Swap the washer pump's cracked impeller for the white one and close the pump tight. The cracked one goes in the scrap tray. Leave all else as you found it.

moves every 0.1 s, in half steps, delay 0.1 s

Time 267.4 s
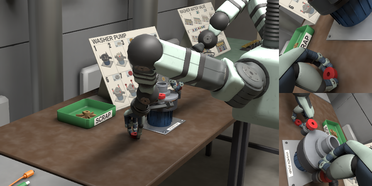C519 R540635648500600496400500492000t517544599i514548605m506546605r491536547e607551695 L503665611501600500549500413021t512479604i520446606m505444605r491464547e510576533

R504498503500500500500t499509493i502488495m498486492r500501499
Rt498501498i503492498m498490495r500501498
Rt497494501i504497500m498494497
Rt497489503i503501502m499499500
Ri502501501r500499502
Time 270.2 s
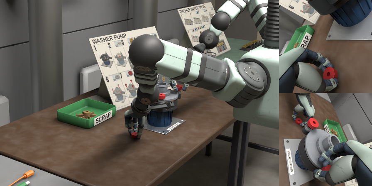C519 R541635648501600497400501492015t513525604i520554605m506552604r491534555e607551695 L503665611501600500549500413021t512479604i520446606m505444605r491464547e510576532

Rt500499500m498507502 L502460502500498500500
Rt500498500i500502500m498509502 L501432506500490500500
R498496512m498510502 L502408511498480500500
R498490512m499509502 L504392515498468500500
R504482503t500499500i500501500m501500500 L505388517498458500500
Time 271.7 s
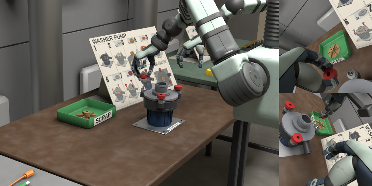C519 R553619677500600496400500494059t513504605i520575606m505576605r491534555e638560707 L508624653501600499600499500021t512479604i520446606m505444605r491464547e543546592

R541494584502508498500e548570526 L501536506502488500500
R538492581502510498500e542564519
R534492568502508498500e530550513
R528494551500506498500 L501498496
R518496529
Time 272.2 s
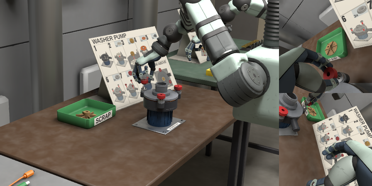C519 R564618700500600496400500502060t513503605i520576606m505576605r491534555e652579714 L509630655500600500600500507021t512479604i520446606m505444605r491464547e544552600

hold
hold
R499498496
hold
hold
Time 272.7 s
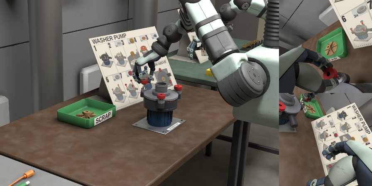C519 R565618701501600497400501502060t513503605i520576606m505576605r491534555e653579714 L509630655501600500600499507021t512479604i520446606m505444605r491464547e544552600

hold
L499500494
hold
hold
hold
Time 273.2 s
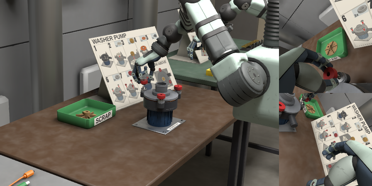C519 R565618702501600497400501502060t513503605i520576606m505576605r491534555e652579714 L508631655501600500600499507021t512479604i520446606m505444605r491464547e544552600

L502506500
L504514501
L504516499500500502500
L500512498500508502500
L498504498500550500500
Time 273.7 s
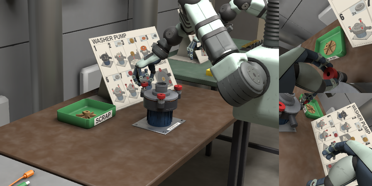C519 R565618702501600496400501502060t513503605i520576606m505576605r491534555e652579714 L509634655500600499600500505021t512478604i520446606m505444605r491464547e544553601

L501500496502594498500
L503500496502618498500
L503500496502622498500
L503500496502622498500e420520396
L503500496502624500500
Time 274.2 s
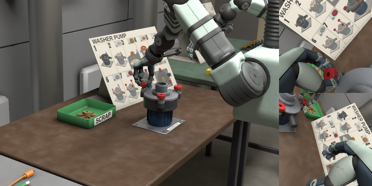C519 R564618701501600497400501502060t513503605i520576606m505576605r491534555e652579714 L509634655500600499560499420021t513479604i520446606m505444605r491464547e527549576

L503500496502624500500
L503500496502622500500t500486496i498509497m501506497
L503500496502624498500
L501500496502622498500
L501500496502624500500
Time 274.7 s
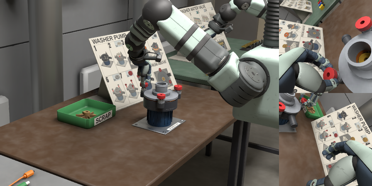C519 R564618701501600497400501502060t513503605i520576606m505576605r491534555e653580714 L509634655500600500454500411021t512479604i520447605m506444604r491464547e517559571

L501500496502622500500
L501500496500624500500
L501500496500622500500
L501500496500622500500
L501500496500614500500t500489498i499506499m500504499
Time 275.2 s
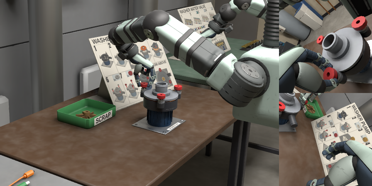C519 R565618702501600497400501502060t513503605i520576606m505576605r491534555e653580714 L509634655500600500400500502021t512479604i520447605m506444604r491464547e520573595

L503498496500572502500t500496500i500502500m500501500
L504498499500520502500t500501500i500500499m500499500
L502498498500454500500i500500499
L500498500500406500500t500500499i500499500
L500496500500382500500t500500499m500499500
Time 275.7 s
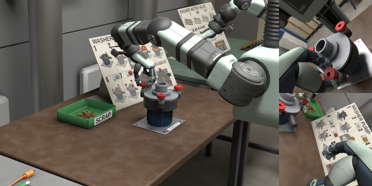C519 R565618701501600497400501502060t513503605i520576606m505576605r491534555e653579714 L509634655500600500400500501025t512481604i520445605m506442605r491464547e520573595

L500496500500378500500t500503500i499497500m500497500
L502498498500380500500t500505500i499493499m500494500r500501502e482454400
L500498500500378500500i499491499m499493500r500501504
L500498498500378502500t500502500i500494499m499497500r500501504
L500498498500380502500i500498500r500501505
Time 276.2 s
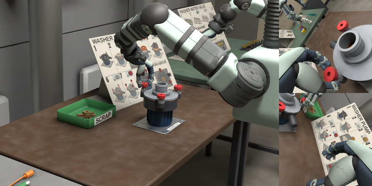C519 R564618702501600496400501502060t513503605i520576606m505576605r491534555e653580714 L509634655500600499455499411037t512485604i519436605m505435605r491465550e516560571

L502498498500380502500r500501504
L502498500502378500500m500501500r500501504
L500498500502380502500e541466537
L500500500500380502500t500499500i501501500
L500500500500380500500t500496500i501504500m500504500
